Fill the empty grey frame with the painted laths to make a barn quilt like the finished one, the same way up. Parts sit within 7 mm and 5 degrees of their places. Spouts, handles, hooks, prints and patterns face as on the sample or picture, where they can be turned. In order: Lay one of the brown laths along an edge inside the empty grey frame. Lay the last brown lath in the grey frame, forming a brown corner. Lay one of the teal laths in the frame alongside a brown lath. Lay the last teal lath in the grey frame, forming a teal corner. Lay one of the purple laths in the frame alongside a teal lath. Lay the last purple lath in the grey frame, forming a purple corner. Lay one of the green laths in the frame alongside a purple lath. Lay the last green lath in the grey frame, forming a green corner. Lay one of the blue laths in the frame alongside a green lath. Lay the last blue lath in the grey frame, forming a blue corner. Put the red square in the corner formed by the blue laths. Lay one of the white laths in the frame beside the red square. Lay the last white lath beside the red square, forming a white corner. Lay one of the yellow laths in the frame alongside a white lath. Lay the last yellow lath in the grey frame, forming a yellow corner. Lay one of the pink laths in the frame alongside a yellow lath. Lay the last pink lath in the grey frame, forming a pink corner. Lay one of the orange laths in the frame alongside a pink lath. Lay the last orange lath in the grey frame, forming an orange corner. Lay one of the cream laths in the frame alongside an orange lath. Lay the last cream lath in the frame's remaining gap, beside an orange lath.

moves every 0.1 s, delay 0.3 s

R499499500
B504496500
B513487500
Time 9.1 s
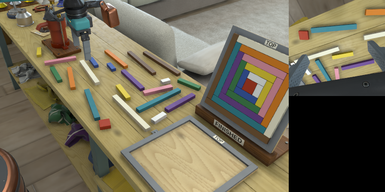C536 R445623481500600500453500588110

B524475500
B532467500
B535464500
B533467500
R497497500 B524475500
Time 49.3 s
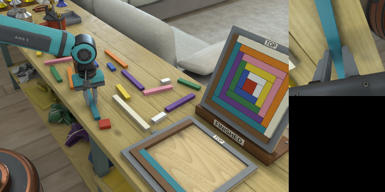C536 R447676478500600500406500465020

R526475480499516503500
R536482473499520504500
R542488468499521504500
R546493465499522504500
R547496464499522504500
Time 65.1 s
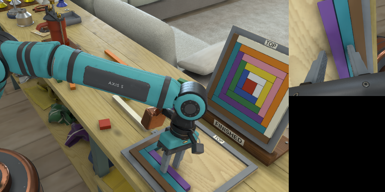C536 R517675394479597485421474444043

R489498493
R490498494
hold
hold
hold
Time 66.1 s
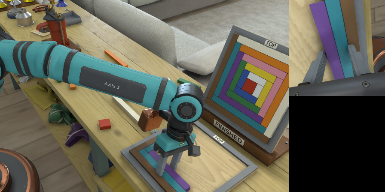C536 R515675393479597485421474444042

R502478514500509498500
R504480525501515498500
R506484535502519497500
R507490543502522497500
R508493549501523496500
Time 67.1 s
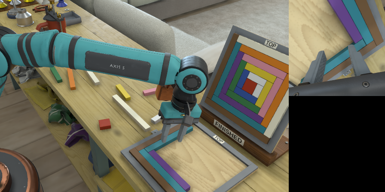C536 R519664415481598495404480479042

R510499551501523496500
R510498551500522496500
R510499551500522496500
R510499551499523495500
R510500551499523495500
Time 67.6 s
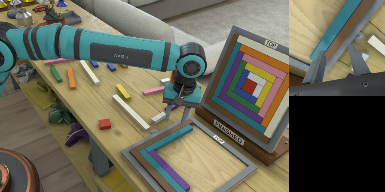C536 R525665440487599502402487516042

R510502551499523495500
R510504550499522496500
R510507548499522496500
R509509544498522496500
R507511537498522497500
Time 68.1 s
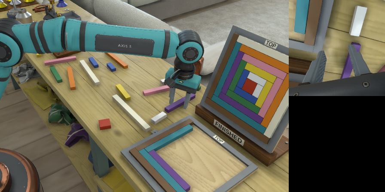C536 R530666462494600503413493548042

R505512530498521497500
R504512520498517497500
R502511513498512498500
R500506506499507499500
hold
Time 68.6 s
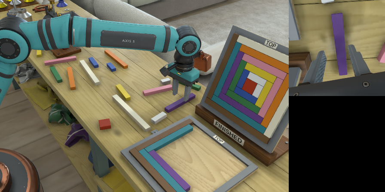C536 R533671477499600501432499574042

hold
R499498500
hold
R499500500
R499505500
R500511501
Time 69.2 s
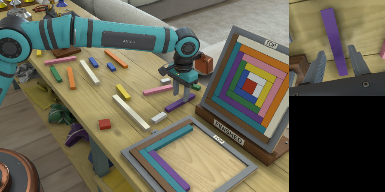C536 R533673479500600500437500578042

R500513501
R499511501
R498506500500500499500
hold
hold
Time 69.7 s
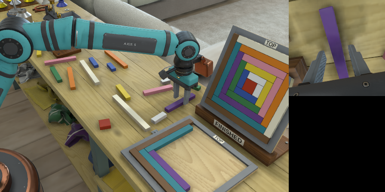C536 R534677479500600500437500578042

hold
R499498500500500500460
R499498500500500500460
R499498500500500500463
hold
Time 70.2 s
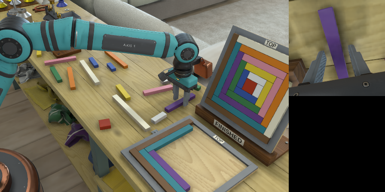C536 R534678479501600500437500578037

R499497501
R499488501
R498478500
R492469496501500501500
R484468490502500502500
R474472480504501503500
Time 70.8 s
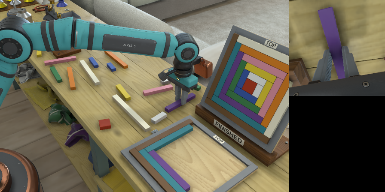C536 R534677479500600500437500578020

R466477470504501503500
R463484458505502504500
R464489450505502504500
R472495442505502505500
R482498438505501504500
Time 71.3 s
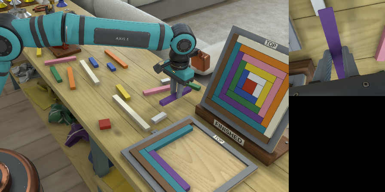C536 R525665471497600505438495578020

R494501435505501504500
R504503436505501504500
R512504439505502504500
R516506445505502504500
R515507454505501504500
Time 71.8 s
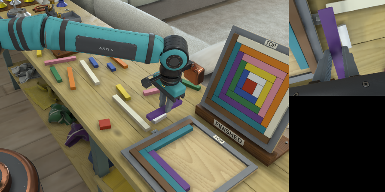C536 R516664448492599512440485578020

R513508464505501504500
R509508476504501503500
R505506485
R501504493501500501500
hold
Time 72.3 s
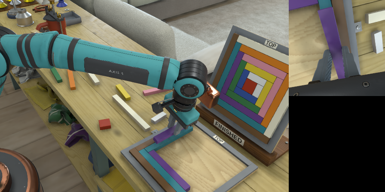C536 R523667424486597521443474578020

hold
hold
R499504501
R499510500499501500500
R498514500
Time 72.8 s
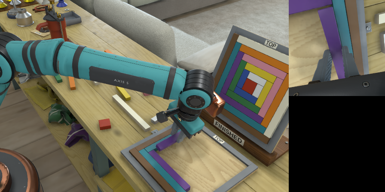C536 R524669421484596523444472578020

R496513501
R495508501
R496504501500500499500
hold
hold
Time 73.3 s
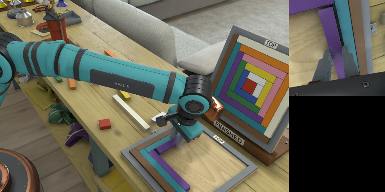C536 R523675421484596522444473579020

R498498501
hold
hold
R499498500500500500522
hold
hold
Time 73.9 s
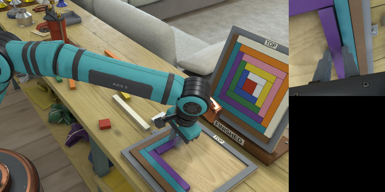C536 R523675421485596522444473578020

hold
R498498501
R495499505
R492499510
R493498509
hold
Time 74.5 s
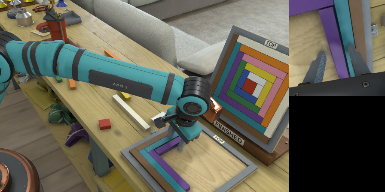C536 R523675421485596522444473578042

R498499501
hold
hold
R500496499
R501493497
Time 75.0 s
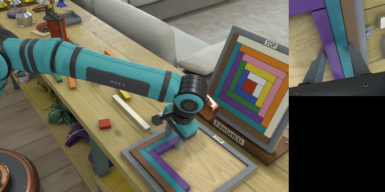C536 R521675424485596522444473578042

R501488497
R499483499
R493478505500497500500
R486477512499494499500
R474480522498489498500
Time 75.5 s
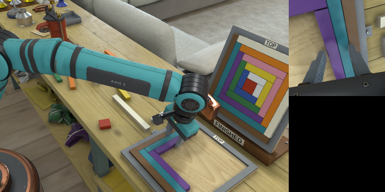C536 R522672423485596522444473578042

R464484530498486498500
R455488538498484498500
R451492542498484498500
R448495545498484498500
R447497545498484498500
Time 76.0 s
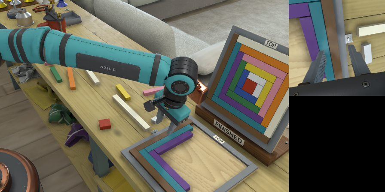C536 R511665432484597517432476569042

R447498546498484498500
R447499546498484498500
R447499546499484497500
R447498546499484497500
R447498546499484497500
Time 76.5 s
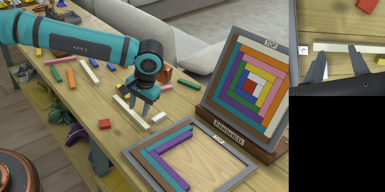C536 R491664450483598511418480553042

R447498546499484498500
R447499546500484498500
R447499546500484498500
R447499546500484497500
R447498546500484497500
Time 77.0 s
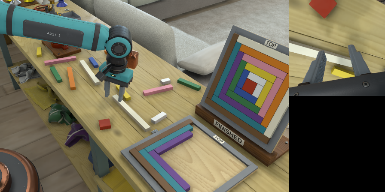C536 R468664470486599504406485532042

R448498546500484497500
R448499546500484497500
R448499547500484497500
R448499547501484497500
R448499547501484498500
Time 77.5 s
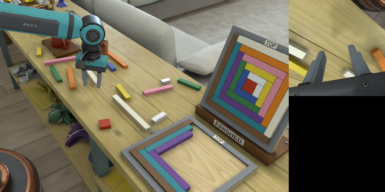C536 R443664492490599500401490506042

R448501546501484498500
R448503547501484498500
R449504546502484497500
R451507545502484497500
R454508541502484498500
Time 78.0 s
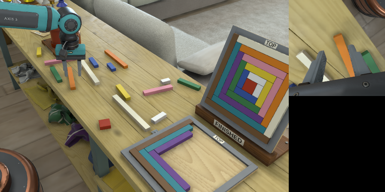C536 R423665510494600498402494484042

R461511535502485498500
R469513529502486498500
R479513520502488499500
R487511513501491499500
R494506506
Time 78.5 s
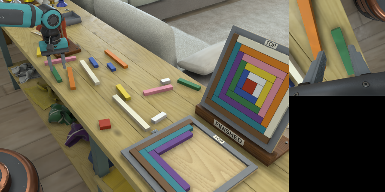C536 R402670529499600499409499459042

R497503502
hold
hold
hold
hold
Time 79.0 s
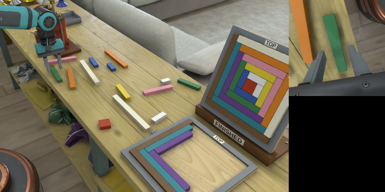C536 R399673532500600500413500451042

hold
R500499499
R500499498
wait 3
R499506500
R499512500501500500500
R499514500
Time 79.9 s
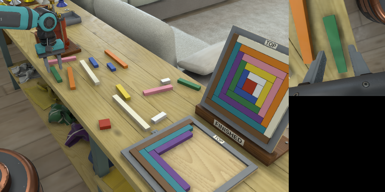C536 R399673532500600500412500452042

R500511500
hold
hold
hold
R499499499
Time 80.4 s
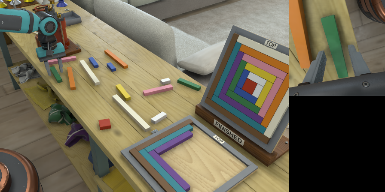C536 R399678532500600500412500452042

hold
R499499499500500500460
R500499499500500500460
R500499499500500500467
hold
R499497500
R499489500
